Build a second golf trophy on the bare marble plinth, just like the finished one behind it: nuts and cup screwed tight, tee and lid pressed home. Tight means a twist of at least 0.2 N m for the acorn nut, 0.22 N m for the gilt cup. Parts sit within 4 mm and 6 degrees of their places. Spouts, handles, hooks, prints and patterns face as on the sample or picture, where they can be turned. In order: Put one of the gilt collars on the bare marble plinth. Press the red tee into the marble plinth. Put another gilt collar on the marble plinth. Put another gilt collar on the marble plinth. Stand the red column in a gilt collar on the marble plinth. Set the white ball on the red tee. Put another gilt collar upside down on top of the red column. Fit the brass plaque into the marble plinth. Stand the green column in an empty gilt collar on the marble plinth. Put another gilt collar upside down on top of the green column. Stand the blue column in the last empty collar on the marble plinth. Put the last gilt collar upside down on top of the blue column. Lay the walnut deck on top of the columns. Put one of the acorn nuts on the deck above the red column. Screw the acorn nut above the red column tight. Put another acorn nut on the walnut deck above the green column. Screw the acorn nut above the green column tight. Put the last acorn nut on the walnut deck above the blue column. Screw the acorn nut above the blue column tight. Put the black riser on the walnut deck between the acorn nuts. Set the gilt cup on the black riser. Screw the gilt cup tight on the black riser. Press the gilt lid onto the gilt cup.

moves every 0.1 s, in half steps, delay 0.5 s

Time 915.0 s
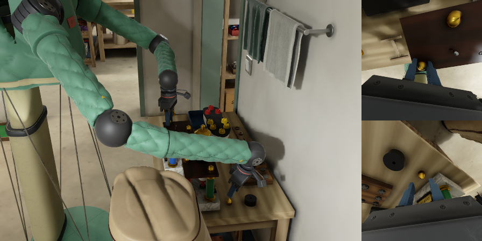C528 R550732537475595518441500419038e446637502 L487703629500600499472499404024e468645754

L498498502500590500500e534450494
L498498502500610498500
L498498502500612498500
L498498502500612500500e535444490
L498498502500610500500
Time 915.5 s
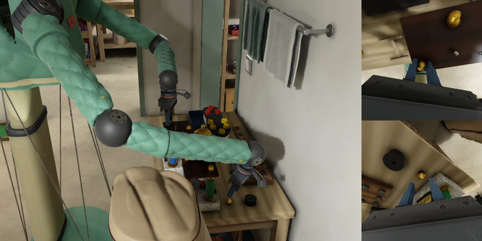C528 R550732538475595518441500419038e446637502 L487703629500600499469499405024e467645754

L498498502500612500500
L498498502500612500500e529446484
L500498504500610500500
L500498504500610500500
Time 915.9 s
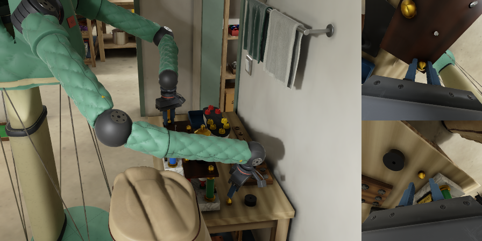C528 R550732538475595518441500419038e446637502 L487703628499600499410499456024e474634754

L500498504500612500500e525450480
L500498502500612500500
L500498502500614500500
L500498502500612500500e521452477
